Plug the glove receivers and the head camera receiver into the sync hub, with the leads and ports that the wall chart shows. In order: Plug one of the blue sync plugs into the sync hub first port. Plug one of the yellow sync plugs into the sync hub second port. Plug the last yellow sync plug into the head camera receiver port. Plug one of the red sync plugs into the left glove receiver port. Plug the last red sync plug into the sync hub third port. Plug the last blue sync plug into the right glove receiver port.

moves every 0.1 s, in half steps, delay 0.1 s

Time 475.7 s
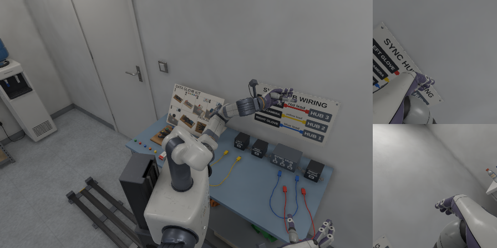C538 R587688343550495587579460453096t515488623i521606624m504606625r487607622l472604602e499763280 L608642462597497476476482405096t515512623i521394624m504394625r487393622l472396602e536694506

hold
R500496500 L500496500
R500484500e500484500 L500484500e500484500
R500468500e498468499 L500468500e500470500
R500454500e500456500 L500456500e500454500
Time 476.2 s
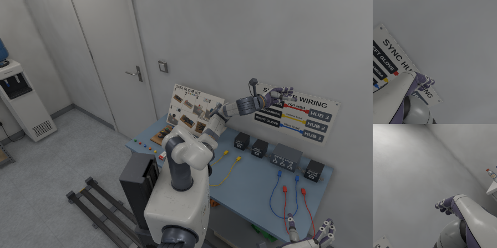C538 R587686343550495587579460453096t515488623i521606624m504606625r487607622l472604602e499762280 L608640462597497476476482405096t515512623i521394624m504394625r487393622l472396602e536693506

R500446500e507452500 L498446499e503446499
R500444500e510452499 L500442500e503444499
R500450500e504454500 L500448500e503450499
R500458500e497456501 L500456500e499456502
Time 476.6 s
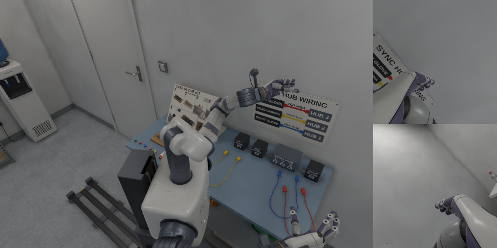C538 R587675343550495587579460453096t515488623i521606624m504606625r487607622l472604602e500752280 L608629462597497476476482405096t515512623i521394624m504394625r487393622l472396602e536683506

R500458500e497456501 L500458500e499456502
R500456500e498456499 L500456500e500454500
R500454500e500456500 L501454498e500454500
R500456500e498456499 L501456498e500454500
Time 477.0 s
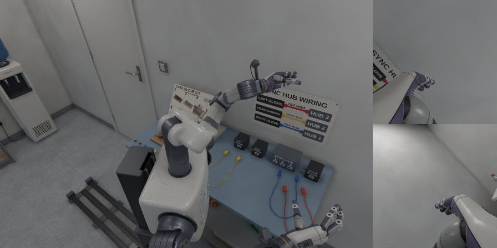C538 R587666343550495587579460453096t515488623i521606624m504606625r487607622l472604602e500743280 L608620462597497476476482405096t515512623i521394624m504394625r487393622l472396602e536674506

R500460500e496456500 L500460500e497458501
R500472500e486462500 L500472500e497470501
R500486500 L500486500
hold
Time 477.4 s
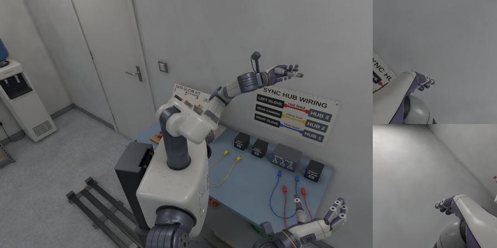C538 R587659343550495587579460453096t515488623i521606624m504606625r487607622l472604602e499734280 L608613462597497476476482405096t515512623i521394624m504394625r487393622l472396602e536666506

hold
R500498500
hold
hold
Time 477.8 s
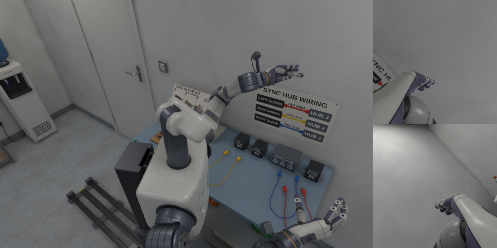C538 R587659343550495587579460453096t515488623i521606624m504606625r487607622l472604602e499733280 L608613462597497476476482405096t515512623i521394624m504394625r487393622l472396602e536665506

B499500502
B497501507
B495503516
B491505525
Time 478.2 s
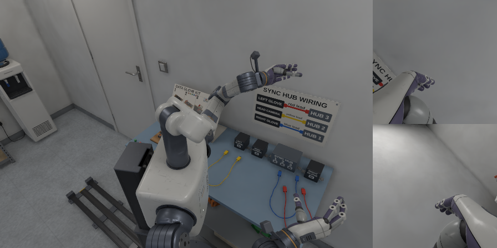C538 R587659345549495587579460454096t515488623i521606624m504606625r487607622l472604602e499733281 L607613463597497478477482404096t515512623i521394624m504394625r487393622l472396602e534665506

B488506534
B484508543
B481510551
B479513558
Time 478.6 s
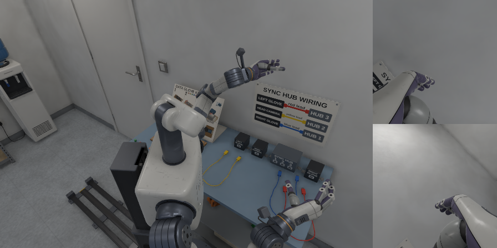C538 R585659361539495592584460462096t515488623i521606624m504606625r487607622l472604602e504733287 L592613481599497488488482402096t515512623i521394624m504394625r487393622l472396602e518665515

B477515564
B475518571
B474521576
B473523579
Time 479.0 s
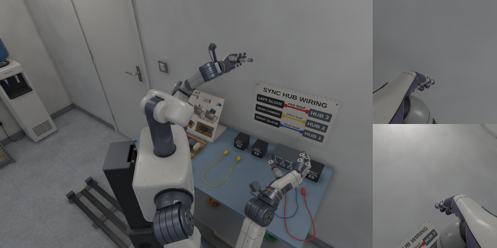C538 R577659392521495598589460479096t515488623i521606624m504606625r487607622l472604602e511733303 L562613511600497507506482402096t515512623i521394624m504394625r487393622l472396602e484665529

B473526582
B475529585
B476531587
B477532586
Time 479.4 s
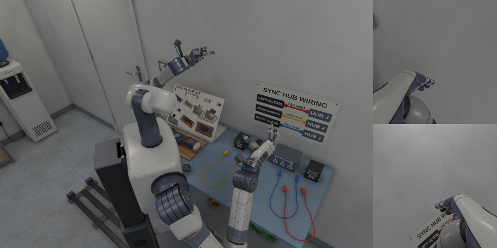C538 R561659430497495600592460501096t515488623i521606624m504606625r487607622l472604602e518733327 L517613542595497531530482406096t515512623i521394624m504394625r487393622l472396602e439665541

B479533585
B483533583
B486532580
B488531577
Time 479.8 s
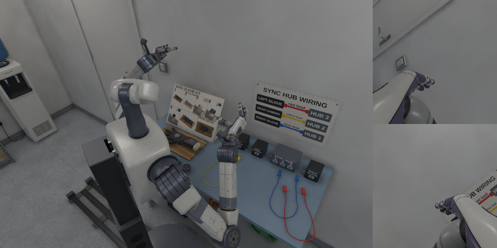C538 R537659467473495596589460523096t515488623i521606624m504606625r487607622l472604602e521734357 L468613566585497553551482416096t515512623i521394624m504394625r487393622l472396602e391665545

B491530572
B493527566
B495524559
B497521552
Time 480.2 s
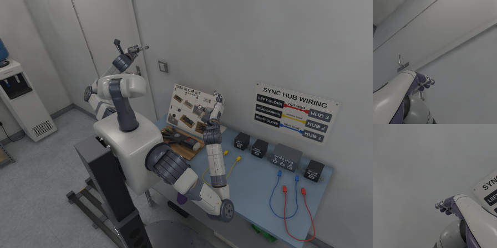C538 R511659498452495588581460542096t515488623i521606624m504606625r487607622l472604602e519734390 L421613578571497570569482430096t515512623i521394624m504394625r487393622l472396602e347665539

B498518545
B499514536
B500511527
B500507518
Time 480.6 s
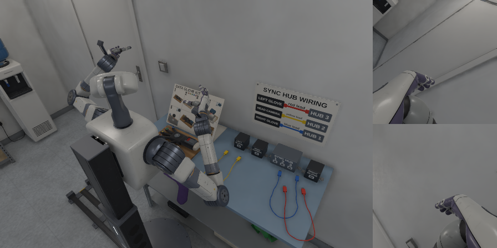C538 R497659511443495582576460551096t515488623i521606624m504606625r487607622l472604602e517734405 L399613581563497578576482438096t515512623i521394624m504394625r487393622l472396602e329665534

B500503509
hold
hold
hold
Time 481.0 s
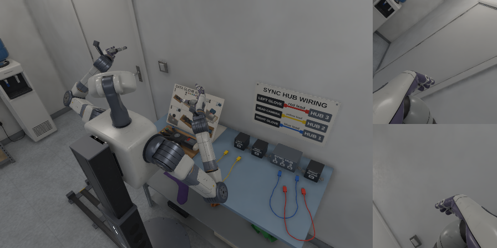C538 R496659513441495581576460552096t515488623i521606624m504606625r487607622l472604602e516733407 L397613581562497579577482439096t515512623i521394624m504394625r487393622l472396602e326665533

hold
hold
hold
hold
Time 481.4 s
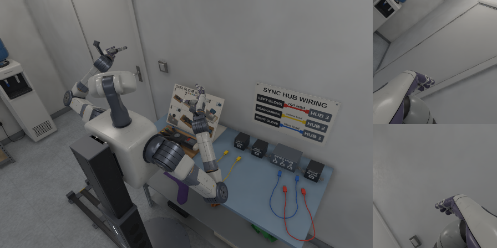C538 R496659513441495581575460552096t515488623i521606624m504606625r487607622l472604602e517733407 L396613581562497579577482439096t515512623i521394624m504394625r487393622l472396602e326665533

hold
E491499
E470497
E440494
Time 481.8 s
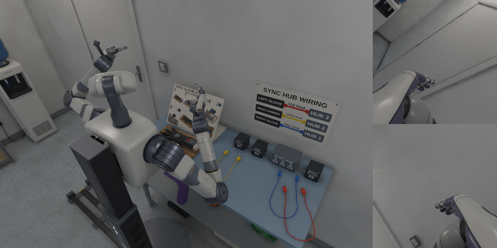C538 R496659513441495581575460552096t515488623i521606624m504606625r487607622l472604602e516733407 L396613581562497579577482439096t515512623i521394624m504394625r487393622l472396602e326665533

E408490
E379487
E356485
E341484
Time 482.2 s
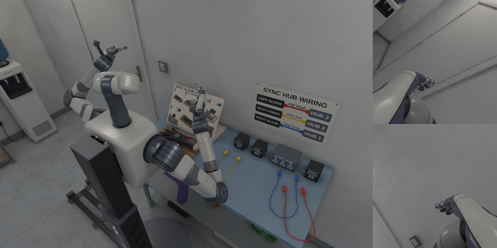C538 R496659513441495581576460552096t515488623i521606624m504606625r487607622l472604602e516733407 L396613581562497579577482439096t515512623i521394624m504394625r487393622l472396602e326665533

E336483
E341484
E355485
E378487
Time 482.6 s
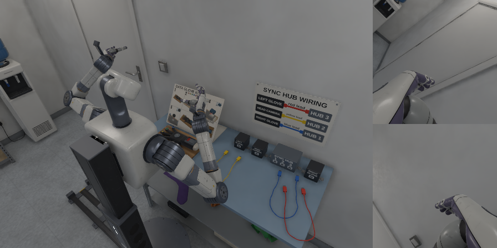C538 R496659513441495581576460552096t515488623i521606624m504606625r487607622l472604602e516733407 L396613581562497579577482439096t515512623i521394624m504394625r487393622l472396602e326665533

E408490
E442494
hold
hold
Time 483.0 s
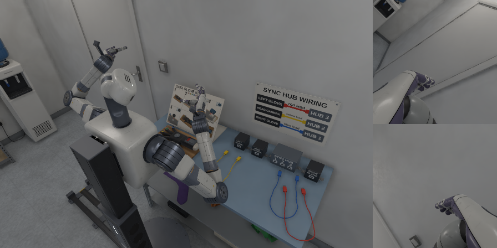C538 R496659513441495581576460552096t515488623i521606624m504606625r487607622l472604602e516733407 L396613581562497579577482439096t515512623i521394624m504394625r487393622l472396602e326665533

hold
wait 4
Ri499500500m500496500
Ri497500500m500476497r500484501l500495502
Ri496500500m501449480r500456492l502471507
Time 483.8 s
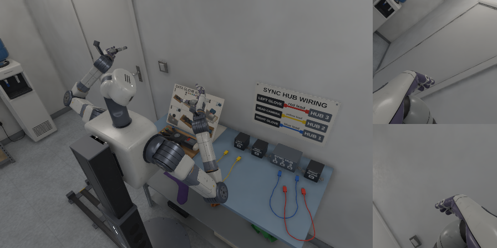C538 R496659513441495581576460552096t515488623i521606624m504606625r487607622l472604602e516733407 L396613581562497579577482439096t515512623i521394624m504394625r487393622l472396602e326665533

Ri495500500m502444456r502437465l506442492
Rm502464456r503451448l507441464
Rm501487472r502477456l505465455
Rr501496479l501491468
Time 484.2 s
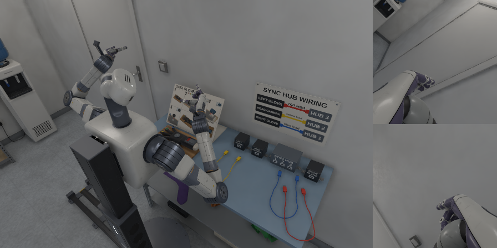C538 R496659513441495581576460552073t515488623i516605624m506546587r489543591l477547596e516733407 L396613581562497579577482439096t515512623i521394624m504394625r487393622l472396602e326665533

Rm500499495l500501486
Rr500500498
R508508500498502501500r500501496l501500496
R536528503491510504500r500500498
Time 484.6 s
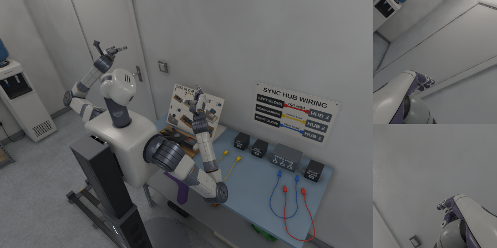C538 R496659513441495581576460552072t515488623i515605624m506544575r490539569l479539562e516733407 L396613581562497579577482439096t515512623i521394624m504394625r487393622l472396602e326665533

R577562504480522507500r500500498l500500499
R622602497467536510500r500500499
R662640476455548516500e484506422
R691670444446558520500e482502405
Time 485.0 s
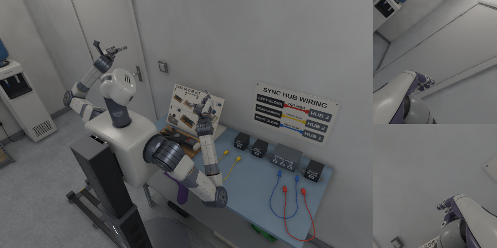C538 R515675513457507590586473543072t515488623i515605624m506544575r490540566l479539560e514735395 L396613581562497579577482439096t515512623i521394624m504394625r487393622l472396602e326665533

R705688404439566520500e478496398
R705694361438570520500e473488392
R692682321438572518500e472480394
R670660294438572516500e477474402
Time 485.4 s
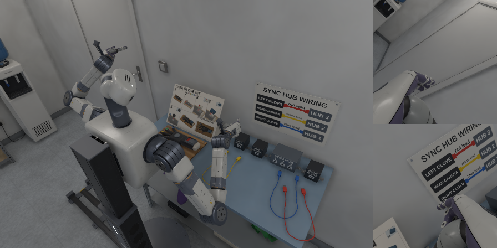C538 R552709496491537592599495512072t515488623i515605624m506544575r490540566l479539560e511734379 L397613581562497579577482439096t515512623i521394624m504394625r487393622l472396602e326665533

R638624289446566511500e482470415
R608590304453558507500e485468428
R576558340464546506500e491472446
R548534386474532504500e494480466
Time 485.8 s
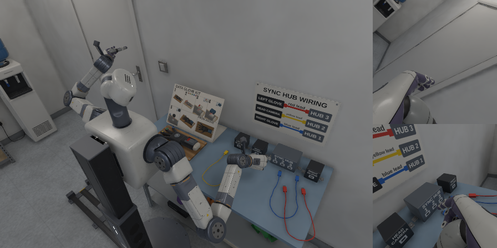C538 R583737454524569569595500468072t515488623i515605624m506544575r490540566l479539560e507728360 L397613581562497579577482439096t515512623i521394624m504394625r487393622l472396602e326665533

R526518436485518501500e498490483
R510506476
R501500496498502500500
hold
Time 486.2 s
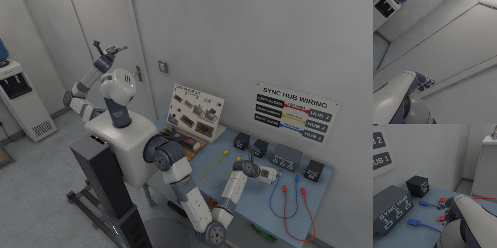C538 R590742438532576556589496454072t515488623i515605624m506544575r490540566l479539560e506725355 L396613581562497579577482439096t515512623i521394624m504394625r487393622l472396602e326665533

hold
R500500502
hold
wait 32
R510508500t500510502i500484502
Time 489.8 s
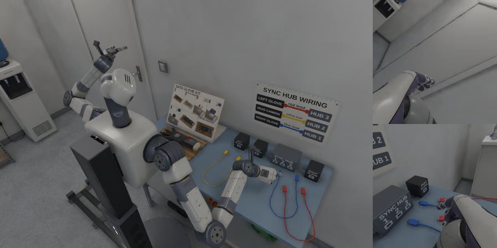C538 R590742438532577556589496454072t515488623i515605624m506544575r490540566l479539560e506725355 L396613581562497579577482439096t515512623i521394624m504394625r487393622l472396602e326665533

R520514503t500512502i500483502
R526520504502500499500t500512501i500485501
R528520505t500510500i500489500
R526520504t500509500i500489500
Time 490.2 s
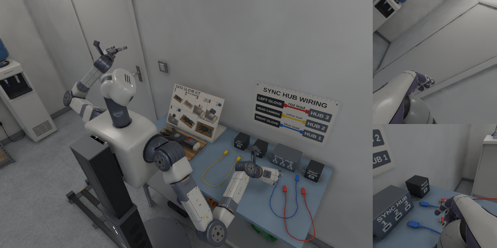C538 R594745439532576556589497454051t515500625i515588626m506544575r490540566l479539560e507725357 L396613581562497579577482439096t515512623i521394624m504394625r487393622l472396602e326665533

R526518504502500499500t500510500i500489500
R525522506t500510500i500489500
R525522506502500499500t500509500i500495500
R525520508t500508500i500495500
